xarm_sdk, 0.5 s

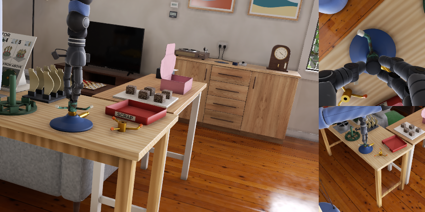R 420 -664 123, 0 0 -100, 97 -24 0, 22, tips 0 -22 176, 15 22 178, -15 21 178. Base. Camera -625 -103 431, 70 -67 -26, -66 -74 12
arm.set_servo_cartesian([419.7, -664.1, 122.7, 179.9, -0.1, 76.1])
arm.set_gripper_position(121)
arm.move_thumb(0.0, -22.4, 175.6)
arm.move_index(15.2, 22.3, 177.8)
arm.move_middle(-15.2, 21.3, 177.6)
base.move(0.0, 0.0, 0.0)

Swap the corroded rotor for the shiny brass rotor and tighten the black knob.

arm.set_servo_cartesian([420.0, -665.9, 122.9, 179.9, -0.3, 129.7])
arm.set_gripper_position(34)
arm.move_thumb(0.0, -12.9, 172.5)
arm.move_index(15.2, 13.1, 174.7)
arm.move_middle(-15.2, 14.7, 175.5)
base.move(0.1, -0.1, 0.0)
